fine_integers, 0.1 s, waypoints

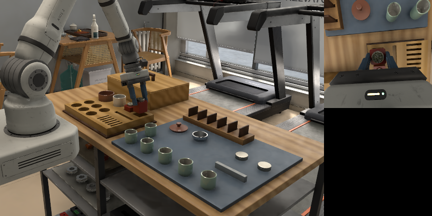R 507 14 92, -1 -34 -94, -100 3 0, 43. Base. Camera -321 -987 554, 64 68 -35, 73 -68 2
50738,1355,9217,20041,-20607,3519,4318,0,0,0

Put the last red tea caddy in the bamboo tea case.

50676,1392,8602,19944,-20721,3534,3816,64,2,-2
